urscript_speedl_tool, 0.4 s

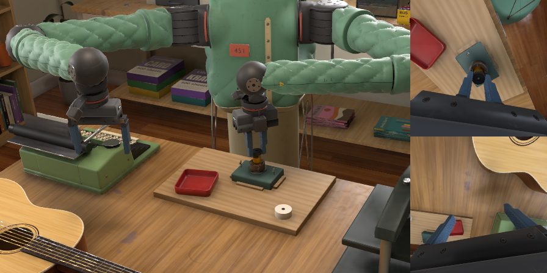R -299 717 1327, 0 100 0, -99 0 15, 110. L 75 841 1487, 0 100 0, 97 0 26, 25. Camera 949, -4 47 88, 100 7 0

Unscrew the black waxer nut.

speedl(in_tool([0.000, 0.001, 0.000, 0.00, 0.00, 0.00]), a=5) # right
rq_move(0) # right
speedl(in_tool([0.000, 0.000, -0.001, 0.02, 0.00, -2.08]), a=5) # left
rq_move(255) # left
